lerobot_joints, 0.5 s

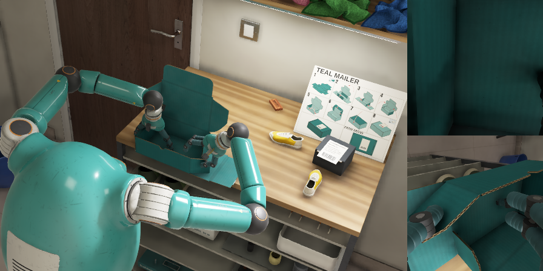R joints 49 55 -22 104 96 -82 -45, 463 -149 968, 4 65 -76, -1 76 65, 65, tips 0 -42 146, 12 40 146, -12 40 147. L joints 98 38 -85 89 -102 81 -16, 526 65 906, 22 12 -97, 1 -99 -12, 126, tips 0 75 146, 12 -74 147, -12 -74 147. Torso joints 472. Base. Camera -824 -768 2261, 70 32 -64, 46 -89 6
{"right_j1.pos": 49.3, "right_j2.pos": 55.3, "right_j3.pos": -22.4, "right_j4.pos": 104.0, "right_j5.pos": 96.5, "right_j6.pos": -81.5, "right_j7.pos": -44.8, "right_grip.pos": 52, "right_thumb_x.pos": 0.0, "right_thumb_y.pos": -42.3, "right_thumb_z.pos": 145.9, "right_index_x.pos": 11.5, "right_index_y.pos": 39.9, "right_index_z.pos": 146.4, "right_middle_x.pos": -11.5, "right_middle_y.pos": 39.9, "right_middle_z.pos": 146.9, "left_j1.pos": 98.0, "left_j2.pos": 37.6, "left_j3.pos": -85.2, "left_j4.pos": 89.2, "left_j5.pos": -101.5, "left_j6.pos": 80.7, "left_j7.pos": -15.8, "left_grip.pos": 100, "left_thumb_x.pos": 0.0, "left_thumb_y.pos": 75.1, "left_thumb_z.pos": 145.6, "left_index_x.pos": 11.5, "left_index_y.pos": -74.4, "left_index_z.pos": 146.7, "left_middle_x.pos": -11.5, "left_middle_y.pos": -73.8, "left_middle_z.pos": 146.8, "t1.pos": 471.7, "forward.pos": 0.0, "left.pos": 0.0, "turn_left.pos": 0.0}

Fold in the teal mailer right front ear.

{"right_j1.pos": 56.3, "right_j2.pos": 48.1, "right_j3.pos": -27.9, "right_j4.pos": 100.8, "right_j5.pos": 91.1, "right_j6.pos": -80.3, "right_j7.pos": -39.9, "right_grip.pos": 51, "right_thumb_x.pos": 0.0, "right_thumb_y.pos": -41.3, "right_thumb_z.pos": 144.9, "right_index_x.pos": 11.5, "right_index_y.pos": 40.2, "right_index_z.pos": 146.5, "right_middle_x.pos": -11.5, "right_middle_y.pos": 40.0, "right_middle_z.pos": 146.7, "left_j1.pos": 98.3, "left_j2.pos": 35.6, "left_j3.pos": -86.5, "left_j4.pos": 87.4, "left_j5.pos": -102.0, "left_j6.pos": 82.1, "left_j7.pos": -15.4, "left_grip.pos": 100, "left_thumb_x.pos": 0.0, "left_thumb_y.pos": 72.3, "left_thumb_z.pos": 147.0, "left_index_x.pos": 11.5, "left_index_y.pos": -74.7, "left_index_z.pos": 147.1, "left_middle_x.pos": -11.5, "left_middle_y.pos": -73.8, "left_middle_z.pos": 145.8, "t1.pos": 470.9, "forward.pos": 0.0, "left.pos": 0.0, "turn_left.pos": 0.0}
